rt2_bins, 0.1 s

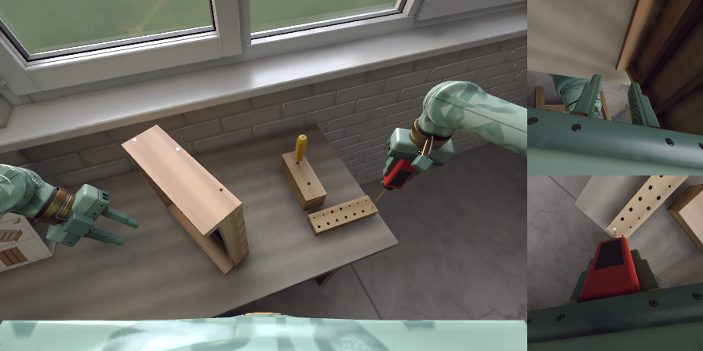R 458 -333 214, 0 0 -100, 26 96 0, 42. L 317 308 188, -3 -57 -82, 65 -64 42, 38. Base. Head 0 55. Camera 109 0 703, 57 0 -82, 0 -100 0

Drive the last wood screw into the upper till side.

0 128 128 128 128 128 128 181 128 128 128 128 128 128 166 128 128 128 128 128
